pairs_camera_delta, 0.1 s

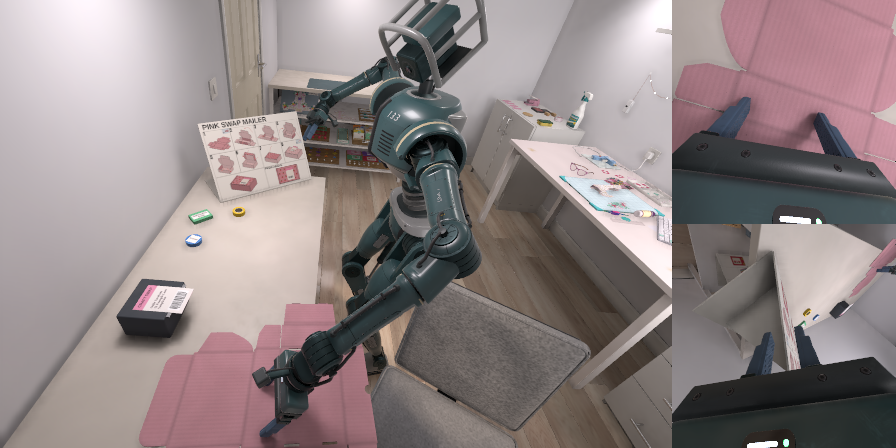R -130 -391 1419, -44 88 -17, 55 11 -83, 30. L -145 379 659, -58 70 43, -17 -61 77, 89. Base. Camera 1551, 10 -79 -61

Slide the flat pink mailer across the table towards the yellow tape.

R: position x=+12 y=-18 z=+2 rotation rx=+0.3 ry=-0.6 rz=-0.3 | L: position x=+3 y=-16 z=+26 rotation rx=+0.3 ry=+0.2 rz=-1.5 grip=+1 | base forward=+0 left=+0 turn_left=+0.0
